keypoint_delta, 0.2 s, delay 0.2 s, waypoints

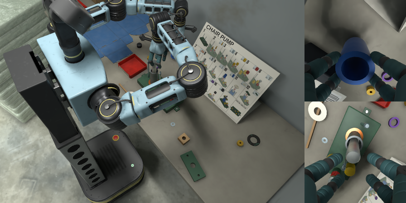R 30 801 758, 0 100 0, 41 0 91, 34, tips 19 -25 131, 19 25 131, -19 25 131, -19 -25 131. L 137 894 976, 0 100 0, -25 0 -97, 40, tips 19 28 131, 19 -28 131, -19 -28 131, -19 28 131. Base. Camera 999, 0 83 55, 100 0 0

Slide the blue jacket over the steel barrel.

R508480476487499470512500526t500485500i500515500m500516500r500484500 L482447470504500515496500486t500486496i500523493m500523493r500478493 B500500500
